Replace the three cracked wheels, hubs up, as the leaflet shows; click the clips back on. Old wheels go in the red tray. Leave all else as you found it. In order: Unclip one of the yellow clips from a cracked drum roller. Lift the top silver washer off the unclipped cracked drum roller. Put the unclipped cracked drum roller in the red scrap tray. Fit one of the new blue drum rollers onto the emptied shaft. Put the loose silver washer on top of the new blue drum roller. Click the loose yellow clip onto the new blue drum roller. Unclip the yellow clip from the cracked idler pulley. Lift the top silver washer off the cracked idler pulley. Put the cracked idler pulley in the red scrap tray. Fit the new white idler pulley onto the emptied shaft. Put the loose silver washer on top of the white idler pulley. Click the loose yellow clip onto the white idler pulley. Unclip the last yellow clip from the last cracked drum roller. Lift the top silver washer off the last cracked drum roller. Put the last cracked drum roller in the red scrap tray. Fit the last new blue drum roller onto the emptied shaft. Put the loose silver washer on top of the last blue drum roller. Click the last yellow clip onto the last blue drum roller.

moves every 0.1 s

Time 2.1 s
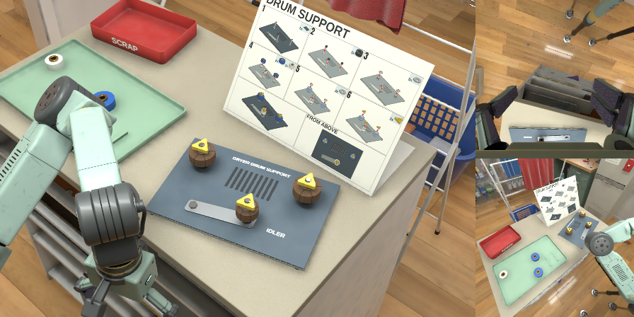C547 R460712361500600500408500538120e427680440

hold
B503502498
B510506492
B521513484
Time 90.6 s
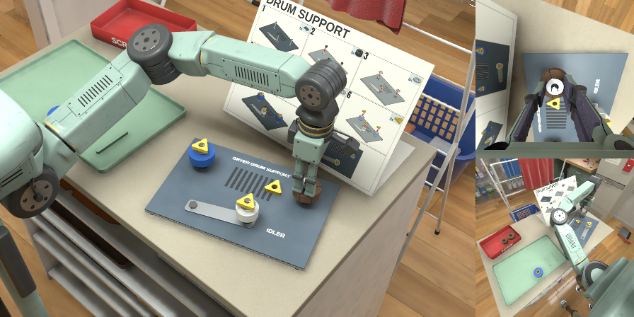C547 R536730445500600500459500409030e459686490

hold
R500496500
R500493500
R500489500
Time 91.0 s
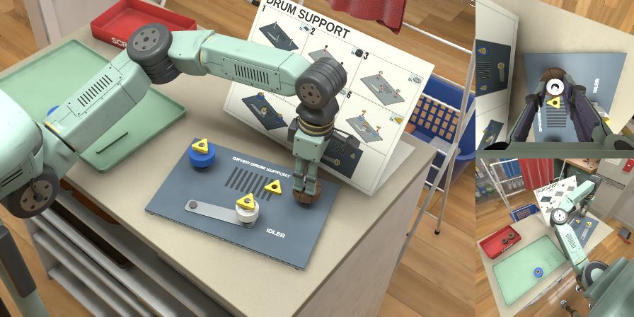C547 R536728445500600500459500409029e459686489

R500487498
R500484490500506500500
R499484481500513500500
R499487474500517500500
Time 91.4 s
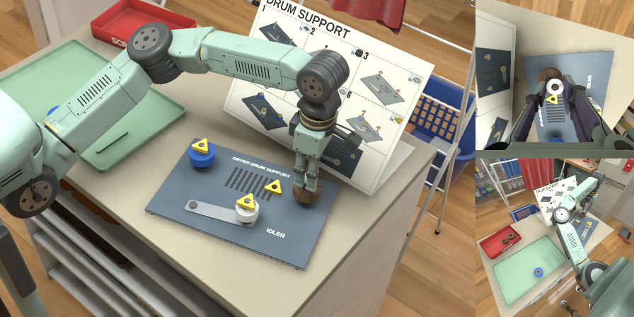C547 R536722441500600500451500413029e461683486

R499493470500519500500
R499503469500520500500
R499514471500520500500
R499529479500519500500
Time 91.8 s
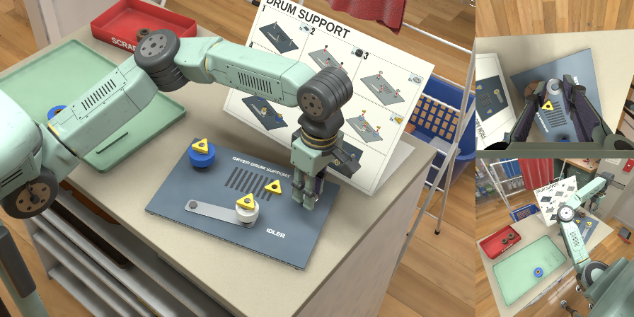C547 R535723429500600500429500430029e465684481

R500539486499519500500
R500541492499516500500
R500533497500512500500e504521506
R500522499500507500500
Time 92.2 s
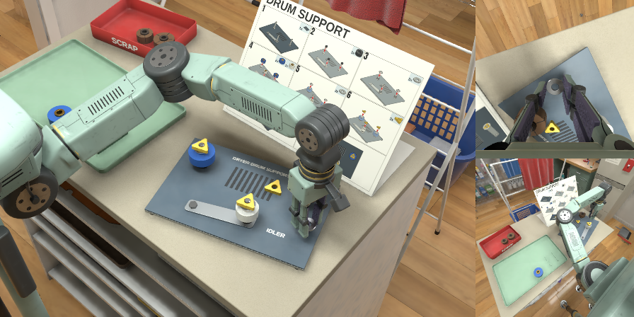C547 R535739425500600500415500448029e468693483

R500513500
hold
hold
R500500500500500500540
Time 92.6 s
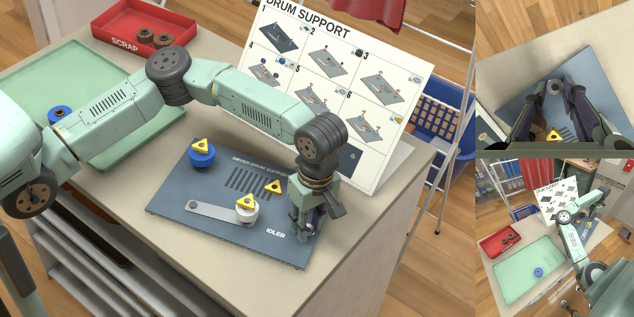C547 R535742425500600500413500450029e468695483

R500499500500500500540
R500496500500500500540
R500492500500499500540
R500484500500496500540
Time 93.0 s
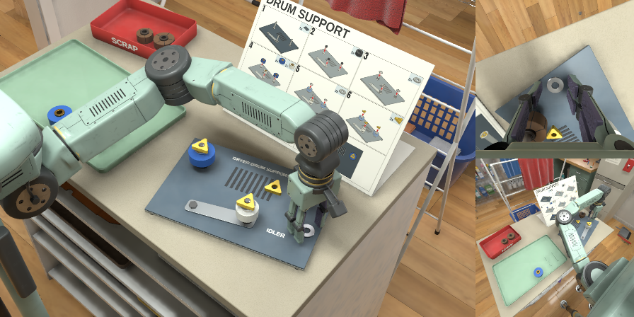C547 R535740425500600500414500450049e468694483

R500476501500492500540
R500466504500488500540
R500462507500485500540
R500464513500483500532
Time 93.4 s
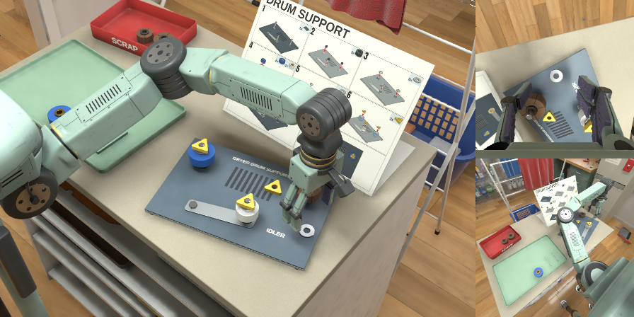C547 R535727426500600500423500437085e467688481

R501472518500483500500
R502484524500483500500
R501495527500483500500
R501503529500483501500
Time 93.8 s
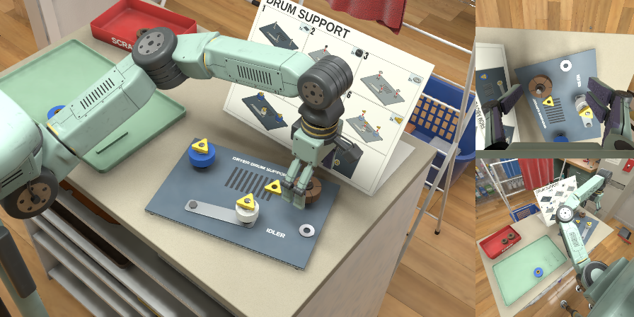C547 R536720435500600499441500420108e463683483

R501506527500483501500
R501509521501486500500
R500510514501490500500
R500507507
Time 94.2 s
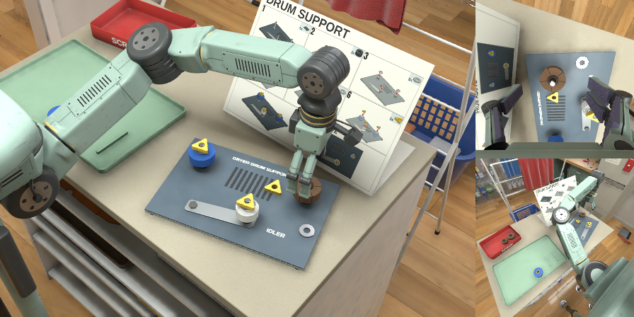C547 R536723444500600500458500409108e460684487

hold
hold
hold
R500518500500500500460
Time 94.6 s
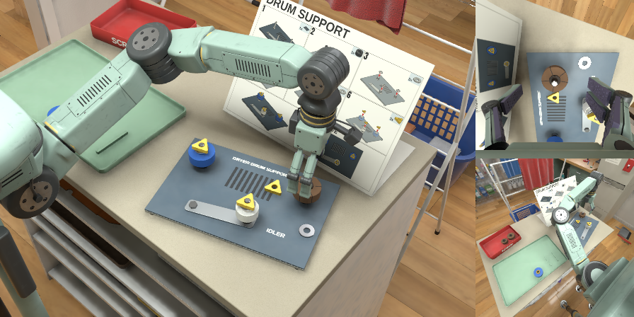C547 R536724445500600500459500409108e460684488

R501534500500500500460
R501532500500500500460
R500518500500500499460
R499507500500500499460
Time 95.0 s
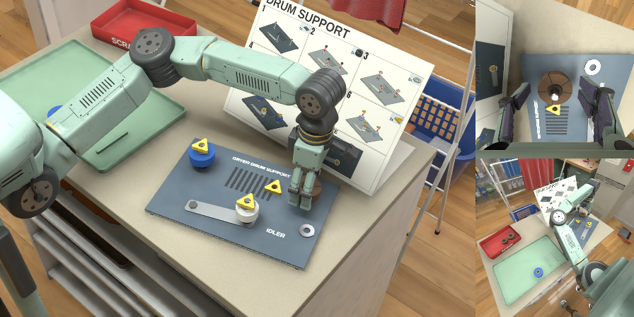C547 R536735445500600500459500409080e460689490

R499502500500500500460
R500500500499500500460
R500500500499500500460
R500500500500500500460
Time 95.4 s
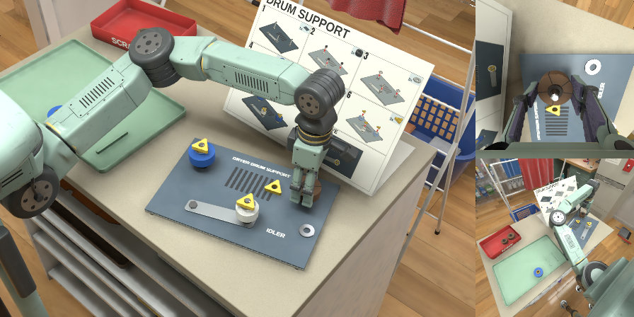C547 R536735445500600499459500409056e460690491

R500500500500500500490
R500500500500500500490
R500500500500500500490
hold
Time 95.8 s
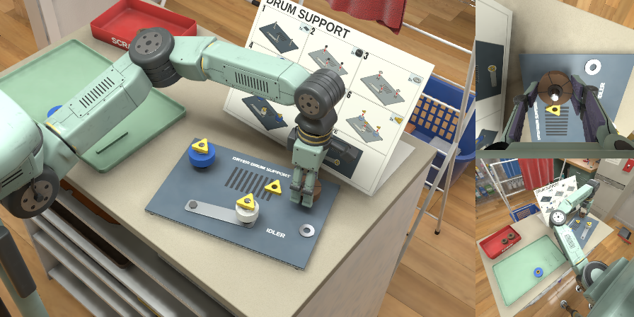C547 R536735445500600500459500409055e460690491

R500499500
R500492500
R500483500
R500474500
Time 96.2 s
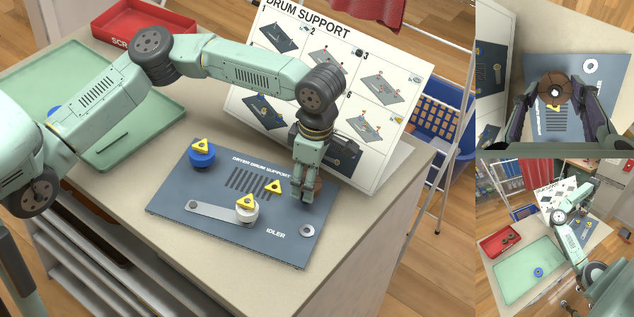C547 R536731445500600500459500409055e460688490

R500468501
R496469505
R489476511
R479487523500499500500
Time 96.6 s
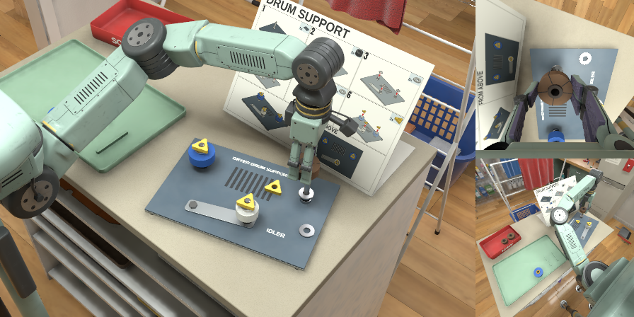C547 R533719448500600500459500409055e458683489

R470496533
R465501539500498501500
R463502541
R462502543500499501500
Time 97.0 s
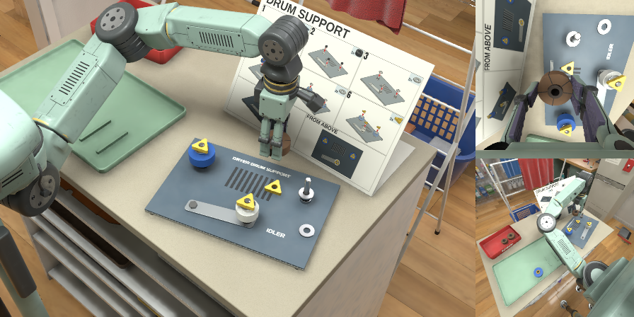C547 R518719464501600500461500408055e443682502

R463502543500499501500
R463502544500498501500
R462502545e457510523
R463502545500499501500
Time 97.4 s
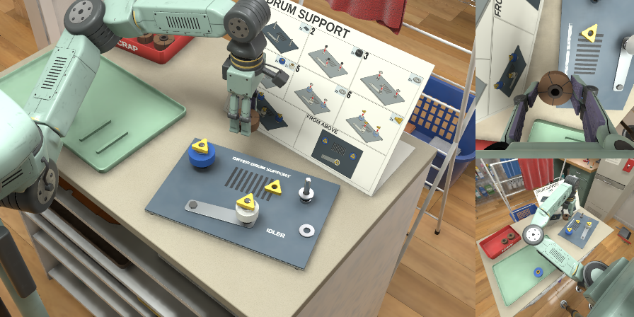C547 R503720482501600500463500407055e424685513

R464502545500499501500
R464502546
R465501545500499500500
R465502546500498500500e455497504
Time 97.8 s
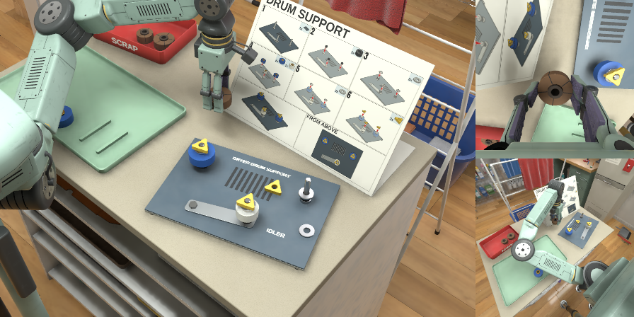C547 R488721501501600500464500407055e406689518

R466502545e457493500
R466501545501499501500
R467502545501499501500
R467502547500498501500e468501498
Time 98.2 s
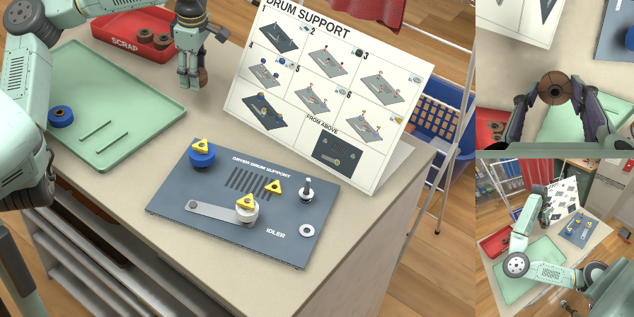C547 R474722520500600500466500406055e390689519

R468502546e469494494
R467501547e472497494
R467502547501499500500
R468502548501498500500
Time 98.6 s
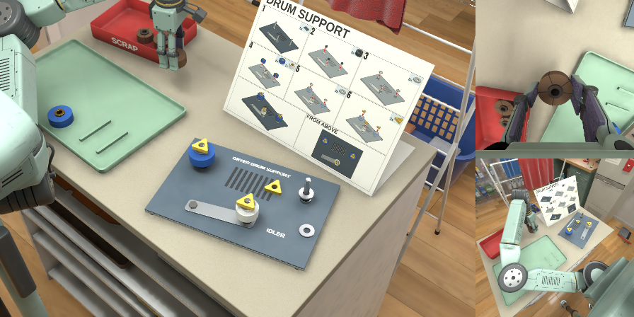C547 R460723540500600499468500405055e378689517

R468502548
R469502548501498500500
R471502547
R471501548
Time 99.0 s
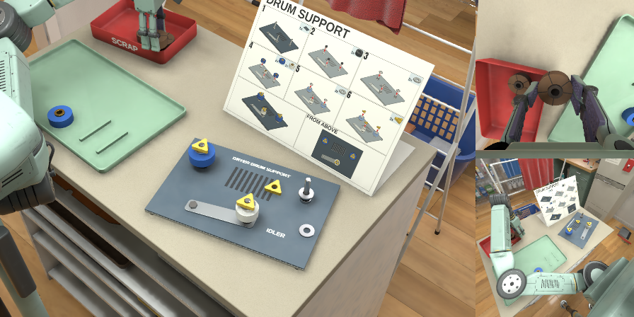C547 R447724560500600499470500405055e373691517

R471501548500499501500
R471502549500498501500
R472502549
R472502549502499500500
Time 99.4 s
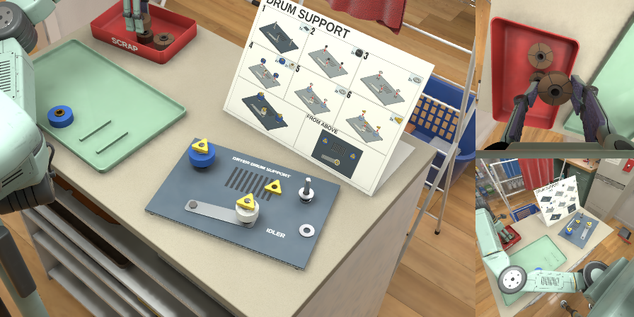C547 R435724580500600498471498404055e376692518

R473502548502499500500
R476504543
R482507536501499500500
R489511523
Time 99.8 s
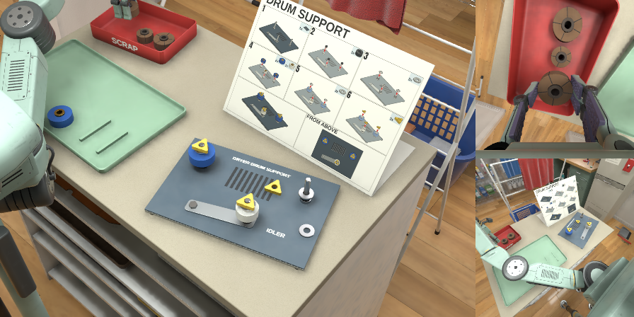C547 R425727597501600499473499404055e386693520

R495514512
R499510504
hold
hold
R501499500
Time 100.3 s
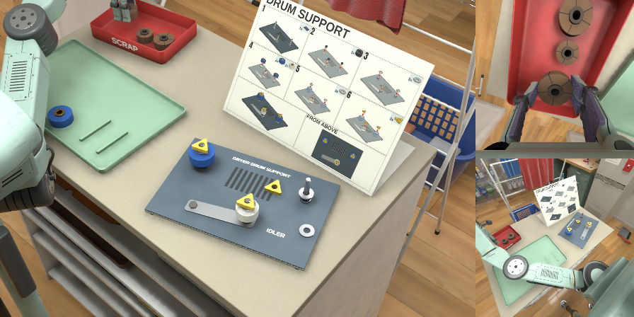C547 R424730598500600500473500404055e387695520

R501501500
R501510500
R501519500
R501526501500499500500
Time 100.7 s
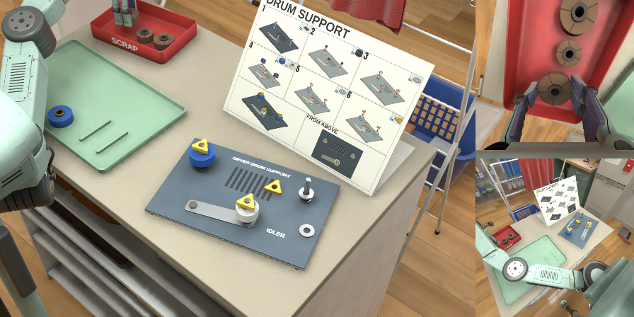C547 R425735598500600500473500404055e385697521

R501526500
R500520500
R499512500
R500505500
